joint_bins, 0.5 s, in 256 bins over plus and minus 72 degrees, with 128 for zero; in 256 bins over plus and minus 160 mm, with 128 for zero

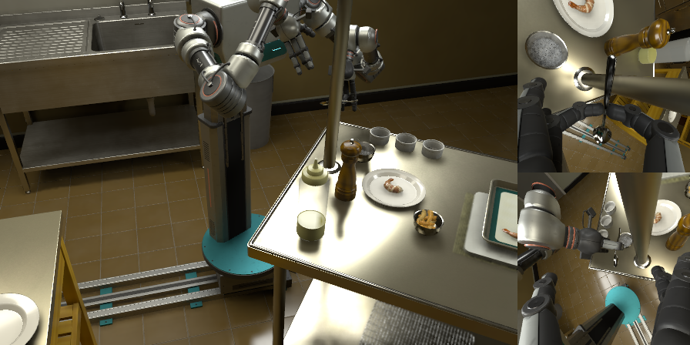R joints 80 23 -45 130 -97 95 -25, 363 1 416, 29 60 -74, 62 -71 -33, 126, tips 0 -76 145, 23 99 133, 0 74 147, -23 99 133. L joints 33 31 -28 134 -125 98 -13, 439 89 218, 39 -47 -79, 16 -81 56, 2, tips 0 12 128, 23 -82 144, 0 -7 131, -23 -82 144. Torso joints 892. Base. Camera 1434 -1106 1058, -62 51 -60, 64 77 0

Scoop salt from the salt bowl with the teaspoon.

140 110 107 130 103 132 155 255 128 128 128 128 128 128 128 128 128 128 128 128 149 131 127 117 142 129 96 0 128 128 128 128 128 128 128 128 128 128 128 128 127 128 128 128
